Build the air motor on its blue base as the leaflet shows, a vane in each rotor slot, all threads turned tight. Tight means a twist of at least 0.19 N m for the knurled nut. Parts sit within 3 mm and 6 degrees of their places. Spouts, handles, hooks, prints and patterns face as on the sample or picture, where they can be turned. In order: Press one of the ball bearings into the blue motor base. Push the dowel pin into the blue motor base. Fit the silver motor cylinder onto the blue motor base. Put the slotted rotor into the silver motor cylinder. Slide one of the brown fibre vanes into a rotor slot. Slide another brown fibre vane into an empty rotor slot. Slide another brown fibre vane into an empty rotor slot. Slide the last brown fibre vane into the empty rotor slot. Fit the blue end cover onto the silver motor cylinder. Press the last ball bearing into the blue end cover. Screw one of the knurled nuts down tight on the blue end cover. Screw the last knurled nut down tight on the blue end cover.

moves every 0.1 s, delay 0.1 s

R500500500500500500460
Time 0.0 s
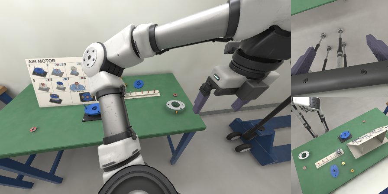C544 R551561296499600505600501509110e471535318

R500503505500500500460
R500509513501501500460
R500517525504503500500
R500524537506505500500
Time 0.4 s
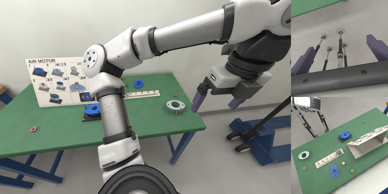C544 R551565301499600507600501507099e470538319

R500528545508506501460
R500530547509506500463e486511500
R500530547509506500500e485509498
R499530548509507500500
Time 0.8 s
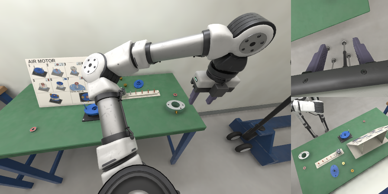C544 R551577320500598518600501498047e465544320

R500530549509507499500
R500530549510507499500
R500529548510506499500
R501529548509506499500
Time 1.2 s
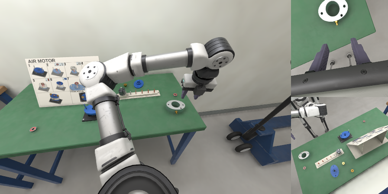C544 R552590341503595530599501488047e461552322

R501530548509507499500
R500530548509507498500
R500529548509507498500
R501529548509507498500e494524503
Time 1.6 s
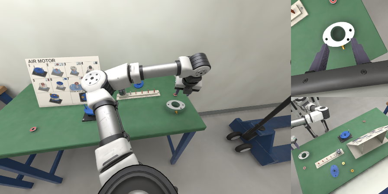C544 R552601358508592539598500480047e459559323

R501530547509506498500e495525503
R501531547509506497500e495526502
R501529545509506497500
R501528542508506498500
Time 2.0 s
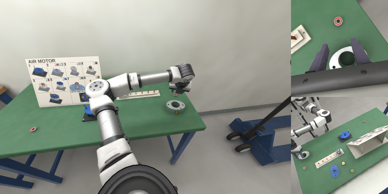C544 R553615380516585550595500469047e457571324

R501524534506505498500
R501520526504503498500
R500514518
R500509511
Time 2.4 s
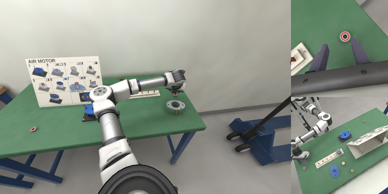C544 R554624391520582554594500465047e458578325

R501505506501500500500
R501503503
hold
hold
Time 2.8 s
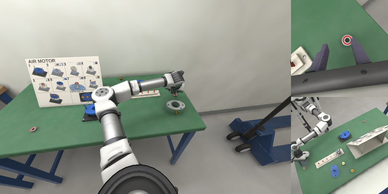C544 R554626393520582554594500465047e459579326

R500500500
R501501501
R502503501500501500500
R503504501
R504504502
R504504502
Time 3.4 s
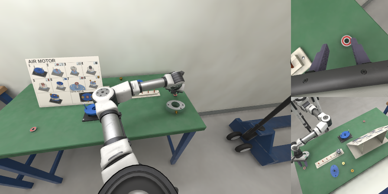C544 R555627393521582554593500464047e460579326

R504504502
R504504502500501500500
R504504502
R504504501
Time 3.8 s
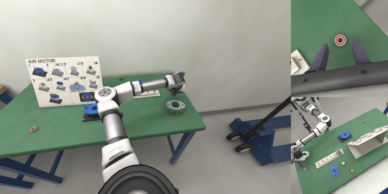C544 R557629394521582554593500463047e461580327

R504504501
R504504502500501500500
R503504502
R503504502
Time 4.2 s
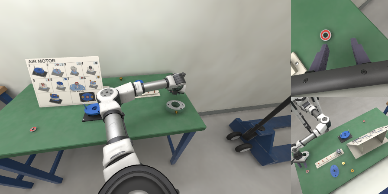C544 R558630395522582554593500462047e463581327

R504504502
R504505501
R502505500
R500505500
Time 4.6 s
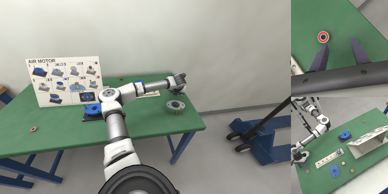C544 R560632395522582554593500462047e464582328

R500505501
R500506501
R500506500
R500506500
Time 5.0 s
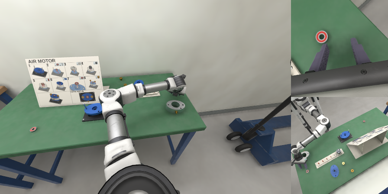C544 R560635396522582554593500462047e464584328

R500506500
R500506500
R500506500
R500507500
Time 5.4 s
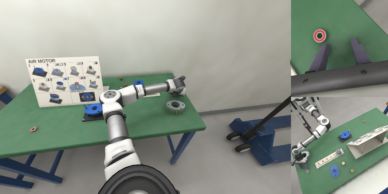C544 R560637396522581554593500462047e464585328

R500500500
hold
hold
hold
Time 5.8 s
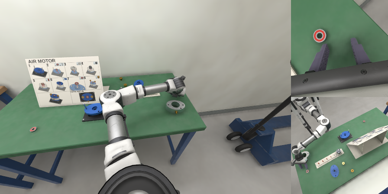C544 R560637396522581554593500462047e464585328

hold
hold
R499492501
R498484502501500500500
R492480509501498499500
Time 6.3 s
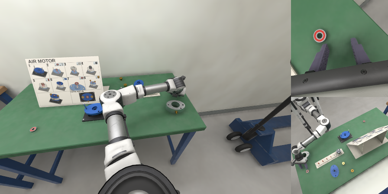C544 R560634396522581554593500462047e464583328

R486481515501497499500
R484489517501497500500
R488498515501498500500
R493504510
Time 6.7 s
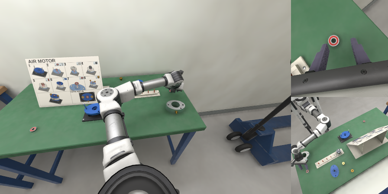C544 R554629402520581556594500465047e462581327

R496505505500499500500
R498503503
R500502502
hold
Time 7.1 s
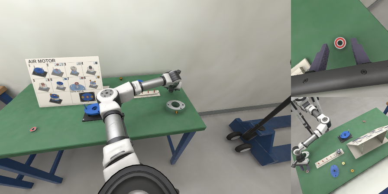C544 R553630404520580556594500467047e462582327

hold
hold
R500501500
R500504501
R501505502
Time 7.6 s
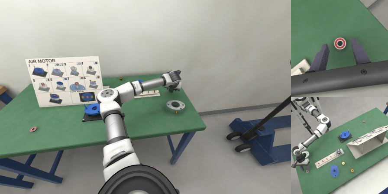C544 R553631404520580556594500467047e462582327

R501506502
R501505502
R501505503
R501505503
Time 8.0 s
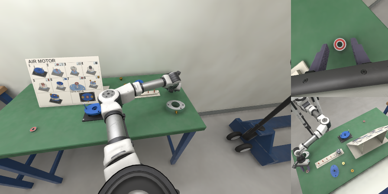C544 R554633405520580556594500467047e463584328

R501506502
R501506502
R501505502
R501505502
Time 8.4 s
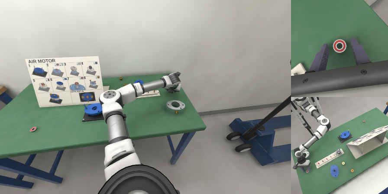C544 R554636406520580556594500467047e464585328

R500505502
R500506501
R500506501500499500500
R500500500500500500500
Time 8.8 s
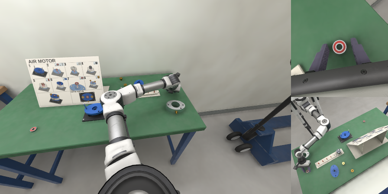C544 R554637407520580556594500467047e464586328

hold
hold
hold
hold
hold
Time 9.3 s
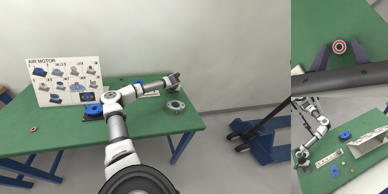C544 R554637407520580556594500466047e464586328

R500499501500499500500
R500497501500499500460
R500497500500500500460
R500499500500500500460
hold
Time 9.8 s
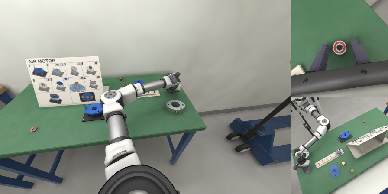C544 R554636407520580556594500467047e464585328

R500500500500500500461
hold
R499499499
R494494498
